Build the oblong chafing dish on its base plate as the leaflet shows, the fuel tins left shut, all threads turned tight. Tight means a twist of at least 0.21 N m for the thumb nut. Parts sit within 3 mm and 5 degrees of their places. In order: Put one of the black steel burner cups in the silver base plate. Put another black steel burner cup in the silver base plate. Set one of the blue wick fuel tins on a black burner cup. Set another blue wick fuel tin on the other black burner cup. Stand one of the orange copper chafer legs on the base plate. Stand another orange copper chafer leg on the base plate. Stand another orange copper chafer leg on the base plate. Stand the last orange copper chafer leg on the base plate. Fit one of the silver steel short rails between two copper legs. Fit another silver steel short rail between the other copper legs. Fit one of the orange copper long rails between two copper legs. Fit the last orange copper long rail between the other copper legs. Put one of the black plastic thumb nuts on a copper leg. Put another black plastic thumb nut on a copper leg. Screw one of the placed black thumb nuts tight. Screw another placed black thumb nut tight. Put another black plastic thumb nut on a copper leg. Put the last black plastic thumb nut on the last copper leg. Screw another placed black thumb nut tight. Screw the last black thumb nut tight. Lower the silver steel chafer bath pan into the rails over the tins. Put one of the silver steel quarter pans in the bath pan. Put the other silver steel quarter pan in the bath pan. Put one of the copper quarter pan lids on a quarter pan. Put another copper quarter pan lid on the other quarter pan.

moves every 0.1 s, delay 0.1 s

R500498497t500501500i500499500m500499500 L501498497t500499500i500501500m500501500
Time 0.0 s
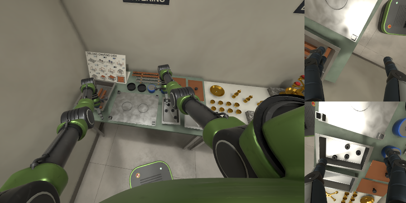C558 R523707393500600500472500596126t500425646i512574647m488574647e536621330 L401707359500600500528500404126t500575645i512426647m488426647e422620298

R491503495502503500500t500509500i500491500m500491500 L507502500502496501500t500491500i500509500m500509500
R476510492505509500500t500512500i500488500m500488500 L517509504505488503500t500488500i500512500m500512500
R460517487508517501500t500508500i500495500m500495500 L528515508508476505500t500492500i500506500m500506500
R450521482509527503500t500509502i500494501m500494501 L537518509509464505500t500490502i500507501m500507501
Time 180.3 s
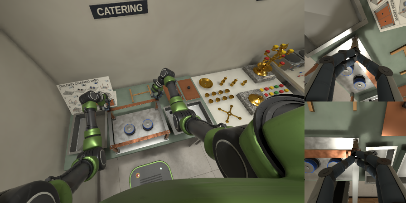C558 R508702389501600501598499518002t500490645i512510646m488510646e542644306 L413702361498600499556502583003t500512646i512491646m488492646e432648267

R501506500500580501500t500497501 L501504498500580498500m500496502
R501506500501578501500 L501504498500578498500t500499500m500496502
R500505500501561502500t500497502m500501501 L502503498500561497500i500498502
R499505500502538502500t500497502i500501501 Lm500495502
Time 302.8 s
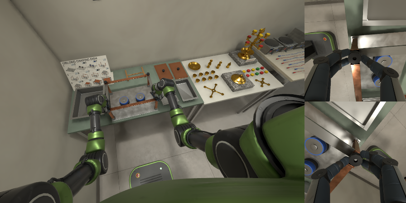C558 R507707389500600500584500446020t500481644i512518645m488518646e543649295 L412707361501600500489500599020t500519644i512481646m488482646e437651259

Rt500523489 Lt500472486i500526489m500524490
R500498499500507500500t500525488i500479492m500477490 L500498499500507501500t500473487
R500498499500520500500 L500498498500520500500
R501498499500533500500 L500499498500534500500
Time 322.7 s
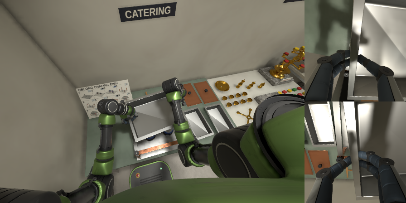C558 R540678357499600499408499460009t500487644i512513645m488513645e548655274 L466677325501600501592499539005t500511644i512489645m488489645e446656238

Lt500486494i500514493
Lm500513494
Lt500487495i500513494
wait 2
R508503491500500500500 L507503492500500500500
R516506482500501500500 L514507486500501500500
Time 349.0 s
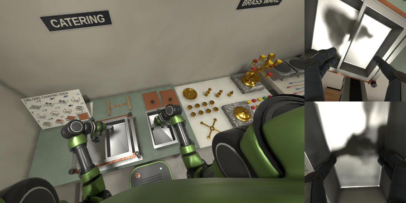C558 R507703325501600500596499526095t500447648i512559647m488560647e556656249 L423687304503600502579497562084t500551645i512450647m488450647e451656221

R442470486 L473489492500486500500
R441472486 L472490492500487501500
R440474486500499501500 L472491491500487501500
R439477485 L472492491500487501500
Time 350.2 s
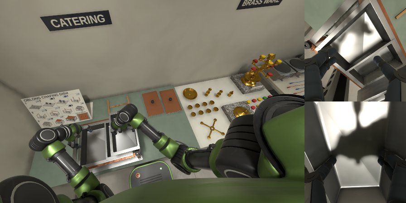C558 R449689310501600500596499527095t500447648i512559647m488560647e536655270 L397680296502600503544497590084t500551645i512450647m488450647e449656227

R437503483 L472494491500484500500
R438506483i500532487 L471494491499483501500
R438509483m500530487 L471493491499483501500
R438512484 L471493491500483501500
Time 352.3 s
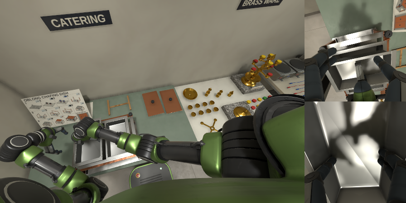C558 R400699296500600500596500527096t500447648i512560647m488559647e500639276 L372675289500600502505498600084t500551645i512450647m488450647e441656232

R499517500
R500516500
R501514500m500531488
R502513500
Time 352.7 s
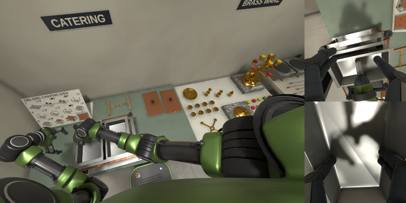C558 R400706297499600500596501527096t500447648i512560647m488559647e500638276 L372676289500600502505498600084t500551645i512450647m488450647e441656232

R502509499
Rm500530487
hold
R501499499
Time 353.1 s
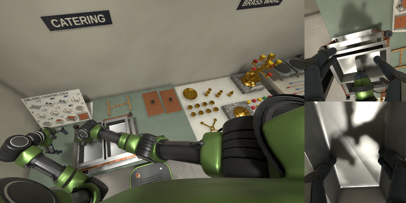C558 R400709297499600500596501527096t500447648i512560647m488560647e499638276 L372675289500600502505498600084t500551645i512450647m488450647e441656232

Ri500530487
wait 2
R501507499499500500500m500530487
R500515498
R499520498
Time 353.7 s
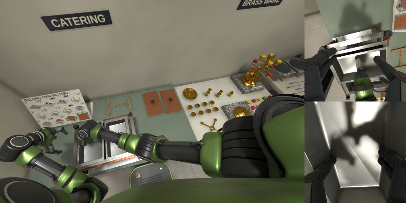C558 R400711297499600499596501527096t500447648i512559647m488560647e498637277 L372675289500600502505498600084t500551645i512450647m488450647e441656232

R499519498
R500515499
R501511499
hold
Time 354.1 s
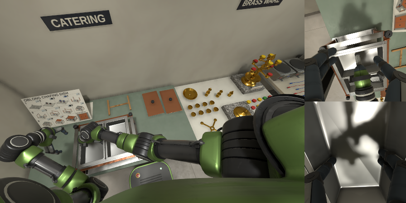C558 R399717296499600499596501527096t500447648i512559647m488560647e496635277 L372676289500600502505498600084t500551645i512450647m488450647e441656232

hold
R502500499m500530487
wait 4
Rt500489496i500504498m500501498
Rt500495497i500498499m500493499
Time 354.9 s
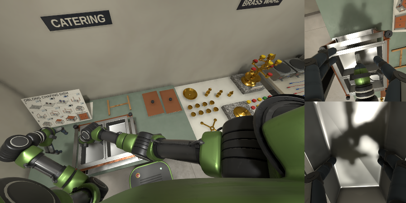C558 R399717296499600499596502527094t500447647i512558647m488558647e495635277 L372675289500600502505498600084t500551645i512450647m488450647e441656233

Rt500497498i500496500m500496500
Rt500501499i500495500m500495500
Rt500505500i500496500m500495500
Rt500519499i500486500m500485500
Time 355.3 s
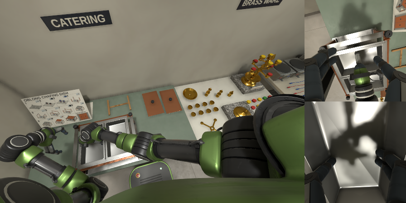C558 R399718296499600499596501527086t500448646i512552647m488551647e495635277 L372675289500600502505498600084t500551645i512450647m488450647e441656232

Rt500531496i500476499m500476499
Rt500496500i500501500m500502500
Rt500486500
hold
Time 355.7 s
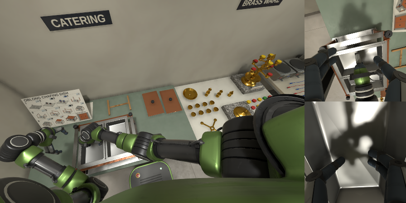C558 R399718296499600499596501527075t500454646i512546647m488546647e495635277 L372675289500600502505498600084t500551645i512450647m488450647e441656233

hold
Rt500498500i500502500
Rt500491500i500509500m500509500
Rt500491500i500509500m500509500
Rt500492500m500508500
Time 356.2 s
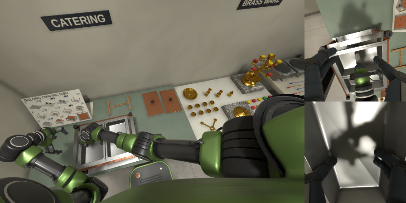C558 R399718296499600499596501527091t500446646i512554647m488554647e495635277 L372675289500600502505498600084t500551645i512450647m488450647e441656232

Rt500493499i500505499
Rt500492499i500506499m500506499
Rt500491499i500507499m500507499
Rt500490498i500508498
Rt500490498i500508498m500508498
Rt500489498i500509498m500509498
Rt500488497
R501497499t500487497i500510498m500510498
R502494499t500486496i500511497m500511497
R502493500t500485496i500512497m500512497
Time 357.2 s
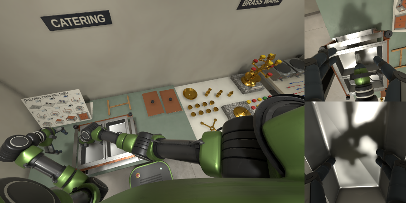C558 R399717296499600499596502527093t500445647i512555648m488555648e496635277 L372675289500600502505498600084t500551645i512450647m488450647e441656232

R503494501
Rt500484495i500513496m500513496
R502499501t500483495i500514496m500514496
R502502500t500482495i500515496m500515496
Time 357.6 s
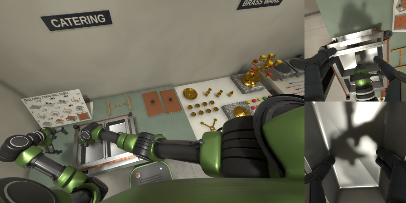C558 R400717297499600499596501527092t500445646i512554647m488554647e497636277 L372675289500600502505498600084t500551645i512450647m488450647e441656232

R501503500t500481495i500516496m500516496
R501502499i500517496m500517496
Rt500480494i500518495m500518495
Rt500479494i500518495m500518495
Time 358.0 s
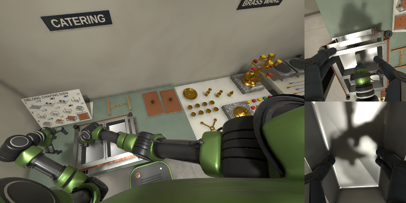C558 R399718297499600499596501527093t500445646i512555648m488555648e496635277 L372675289500600502505498600084t500551645i512450647m488450647e441656232

Rt500478494i500519495m500519495
Ri500520494
Rt500477493m500520494
Rt500476493i500521494m500521494
Rt500475492i500522493
R503499500t500474492m500522493
R504499500i500523493
Rt500473492i500524493m500523493
Rt500472491i500524492m500524492
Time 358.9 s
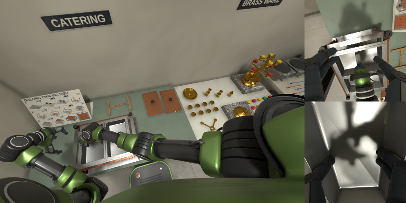C558 R400718297499600499596501527094t500444646i512555648m488555648e497636277 L372675289500600502505498600084t500551645i512450647m488450647e441656233

Ri500525492
Rt500471490m500525492
Ri500526491m500526491
Rt500487496i500510496m500510496
Rt500498499i500501499m500501499
Rt500501499i500498499m500497499
Rt500503500i500497500m500497500
Rt500499500i500500499m500500499
Rt500513500i500490500m500490500
Rt500525498i500481499m500481499
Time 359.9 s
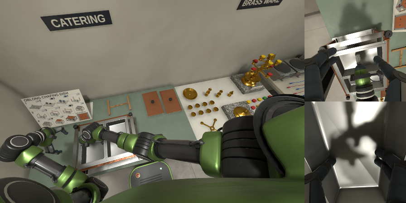C558 R400718297499600499596501527085t500448646i512550646m488550646e497636277 L372675289500600502505498600084t500551645i512450647m488450647e441656233

Rt500528497i500479499m500479499
Rt500492499i500506500m500506500
Rt500482501
hold
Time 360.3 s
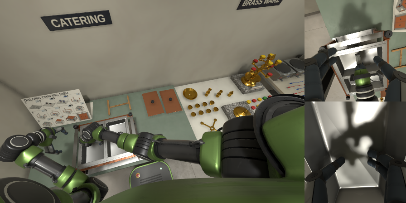C558 R400718297499600499596501527075t500453646i512546647m488546647e497636277 L372675289500600502505498600084t500551645i512450647m488450647e441656233

hold
hold
R502485499
R502471499
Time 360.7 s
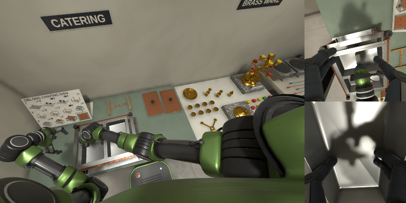C558 R400717297499600499596501527083t500449646i512549646m488549646e497636277 L372675289500600502505498600084t500551645i512450647m488450647e441656232

R502460499
R502459499
R501469499
R502482499
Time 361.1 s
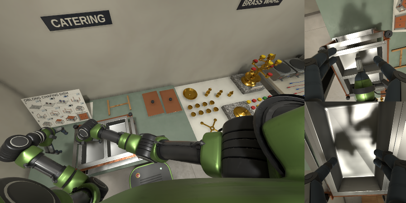C558 R400704297498600499596502527083t500449646i512549646m488549646e500638276 L372675289500600502505498600084t500551645i512450647m488450647e441656233

hold
hold
hold
hold
R513490512500501500500t500508500i500491500m500491500 Lt500491500i500507499m500507499
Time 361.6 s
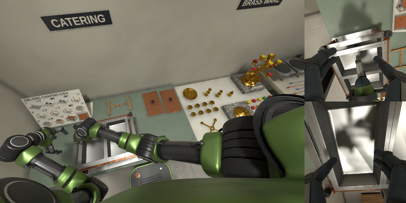C558 R400703297499600499596501527083t500449646i512549646m488549646e500639276 L372675289500600502505498600084t500551645i512450647m488450647e441656232

R526481527500502499500t500511500i500488500m500488500 Lt500488500i500511499m500511499
R540471544500503499500t500511500i500488500m500488500 Lt500488500i500511500m500511500
R551467555500505497500t500511500i500488500m500488500 Lt500488500i500512500m500512500
R558468563500506496500t500501500i500499500m500499500 Lt500499500i500501500m500501500
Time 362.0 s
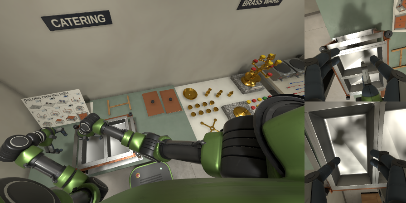C558 R408697307499600499597501525062t500460646i512538646m488538646e507642280 L372675289500600502505498600062t500540645i512460646m488460646e441656233

R561472568501508496500t500510498i500493499m500493499 Lt500491498i500507499m500507499
R563480570501509496500t500504500i500497500m500497500 Lt500497500i500503500m500503500
R564489571501510496500t500505500i500495500m500495500 Lt500495500i500505500m500505500
R565500570501510496500t500506499i500495500m500495500 Li500504501m500504501
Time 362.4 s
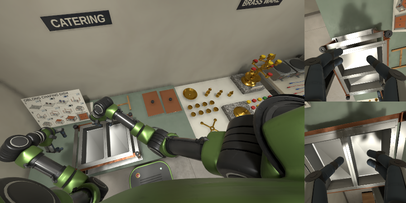C558 R429689332503600499599497515048t500467645i512532646m488532646e515645286 L372675289500600502505498600049t500532645i512467646m488467646e440656232

R566511568501510497500t500518495i500486497m500486497 Lt500490498i500508499m500508499
R567523564501510499500t500504499i500497500m500497500 Lt500499500i500502500m500502500
R568534558501510501500t500495502i500502501m500503501 Lt500493499i500506499m500506499
R568545550501510502500t500490503 Lt500504502i500498501m500498501
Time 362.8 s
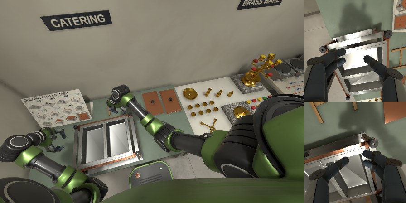C558 R447693351505600499600495505030t500477643i512524645m488524645e523646291 L372675289500600502505498600039t500528644i512472646m488471646e440656232

R567554542501510503500i500504501m500504501 Lt500504501
R565562532501509503500t500498500 Lt500505501
R563566524501508503500 Li500499500m500499500
R557564515501506502500
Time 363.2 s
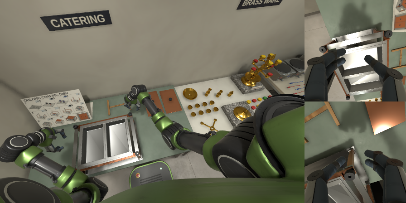C558 R470714367502600499600498493044t500469645i512529647m488530647e532648293 L372675289500600502505498600044t500531646i512470647m488470647e440656232

R548556509501505502500
R532538504
hold
hold
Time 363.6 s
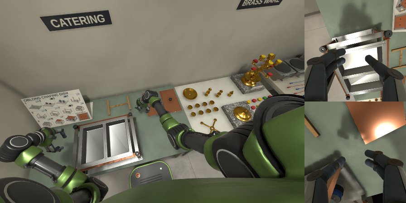C558 R482728369500600499599500489044t500469645i512530647m488530647e536649293 L372675289500600502505498600044t500531646i512470647m488470647e440656232

hold
hold
hold
hold
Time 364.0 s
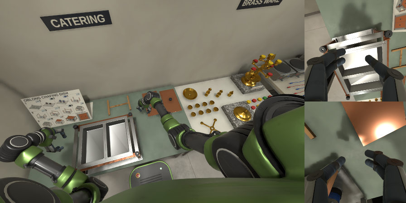C558 R482729370500600500599500489044t500469645i512530647m488530647e536649293 L372675289500600502505498600044t500531646i512470647m488470647e440656232

hold
R500499500 L502499499
hold
hold
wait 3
